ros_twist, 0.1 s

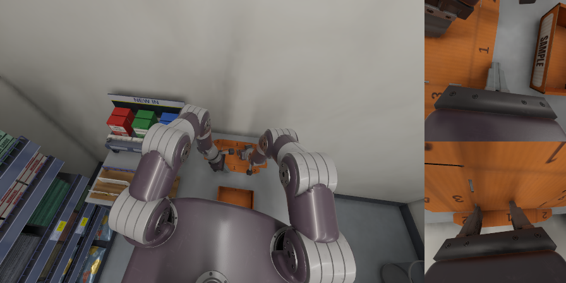R 540 -54 19, 57 21 -80, -35 94 0, 60. L 407 23 18, -6 -50 -86, -99 -5 9, 0. Base. Camera 7 14 930, 52 11 -85, 21 -98 0

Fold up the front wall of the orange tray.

right_twist: {linear: {x: 0.000, y: 0.000, z: 0.000}, angular: {x: 0.00, y: 0.00, z: 0.00}}
right_gripper: {position: 0.060}
left_twist: {linear: {x: 0.004, y: 0.001, z: 0.026}, angular: {x: 0.00, y: 0.00, z: 0.00}}
left_gripper: {position: 0.000}
cmd_vel: {linear: {x: 0.000, y: 0.000}, angular: {z: 0.00}}
